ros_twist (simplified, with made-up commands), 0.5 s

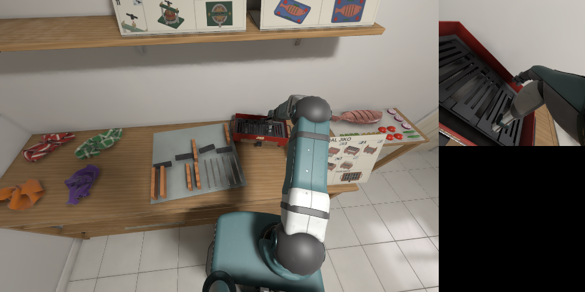R 752 -52 131, 3 -6 -100, 100 -1 3, 96, tips 15 -13 123, 21 106 124, 4 107 125. Base. Head 7 55. Camera 12 182 893, 57 7 -82, 12 -99 0

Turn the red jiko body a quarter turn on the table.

twist: {linear: {x: 0.000, y: 0.000, z: 0.054}, angular: {x: 0.00, y: 0.00, z: 0.00}}
gripper: {position: 0.096}
thumb: {thumb_x: 0.000, thumb_y: 0.000, thumb_z: 0.000}
index: {index_x: 0.000, index_y: 0.000, index_z: 0.000}
middle: {middle_x: 0.000, middle_y: 0.000, middle_z: 0.000}
cmd_vel: {linear: {x: 0.000, y: 0.000}, angular: {z: 0.000}}
head: {pan: 0.00, tilt: 0.00}
